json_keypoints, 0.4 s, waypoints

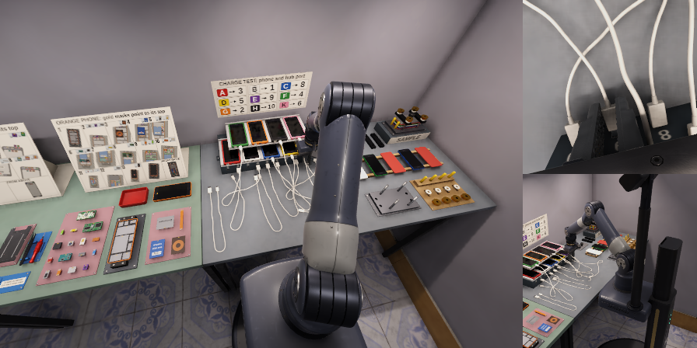R 576 -179 36, -1 0 -100, -1 100 0, 15. Base. Head -11 52. Camera 15 139 735, 60 -12 -79, -19 -98 0
{"arm": {"points": [577.0, -179.1, 156.0, 576.2, -196.4, 36.0, 575.9, -161.4, 36.0]}, "base": [0.0, 0.0, 0.000], "head": [-0.190, 0.909]}

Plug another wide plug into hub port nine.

{"arm": {"points": [591.0, -178.8, 156.1, 590.3, -188.8, 36.1, 590.2, -168.6, 36.2]}, "base": [-0.1, 0.0, 0.000], "head": [-0.191, 0.908]}
